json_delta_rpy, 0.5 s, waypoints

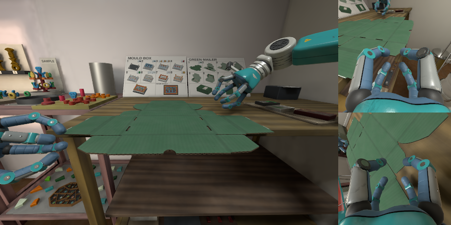R 564 -181 53, 4 75 -66, -6 -65 -75, 46, tips 0 -30 123, 30 0 124, 0 30 124, -30 0 123. L 338 196 18, 33 -93 -15, -66 -34 67, 31, tips 0 23 122, 21 0 122, 0 -21 122, -21 0 122. Base. Head 0 17. Camera 170 0 125, 96 0 -30, 0 -100 0

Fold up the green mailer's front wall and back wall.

{"right": {"position": {"x": 0.2, "y": -4.3, "z": -6.1}, "rotation": {"roll": 10.8, "pitch": 17.6, "yaw": -2.0}, "grip": 0.27, "thumb": {"thumb_x": 0.0, "thumb_y": 4.3, "thumb_z": 0.1}, "index": {"index_x": -3.9, "index_y": 0.0, "index_z": 0.0}, "middle": {"middle_x": 0.0, "middle_y": -4.1, "middle_z": 0.0}, "ring": {"ring_x": 4.2, "ring_y": 0.0, "ring_z": 0.7}}, "left": {"position": {"x": -6.4, "y": -2.0, "z": -14.0}, "rotation": {"roll": -1.0, "pitch": -1.0, "yaw": -0.5}, "grip": 0.28, "thumb": {"thumb_x": 0.0, "thumb_y": 1.9, "thumb_z": 0.3}, "index": {"index_x": 3.3, "index_y": 0.0, "index_z": 1.0}, "middle": {"middle_x": 0.0, "middle_y": -3.3, "middle_z": 1.0}, "ring": {"ring_x": -3.7, "ring_y": 0.0, "ring_z": 0.9}}, "base": {"forward": -0.1, "left": 0.0, "turn_left": 0.0}}
